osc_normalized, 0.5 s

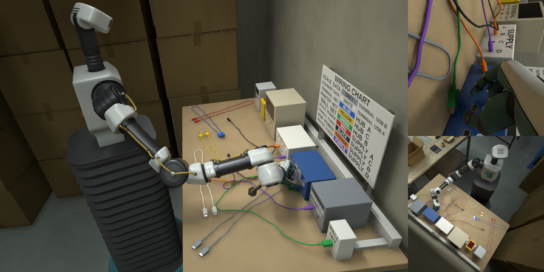R 598 -473 885, 68 -19 -71, 30 95 3, 14, tips 16 27 124, 19 68 126, 6 44 64, -10 42 57, -23 41 52. Base. Camera 50 -1154 1658, 25 81 -53, 93 -35 -10

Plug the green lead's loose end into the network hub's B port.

[-0.013, 0.008, -0.006, -0.022, -0.014, 0.014, 0.72, -0.006, 0.012, 0.002, -0.014, -0.012, -0.001, 0.000, -0.005, 0.040, -0.003, -0.003, 0.021, 0.003, -0.008, 0.025, 0.000, 0.000, 0.000]
